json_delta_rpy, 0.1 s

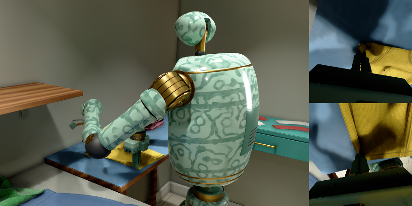R 271 135 17, 1 0 -100, -6 -100 0, 2. L 500 154 14, 0 0 -100, 37 -93 0, 4. Base. Camera -347 1035 566, 50 -83 -25, -85 -52 4

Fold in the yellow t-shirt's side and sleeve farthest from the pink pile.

{"right": {"grip": 0.00}, "left": {"grip": 0.05}}
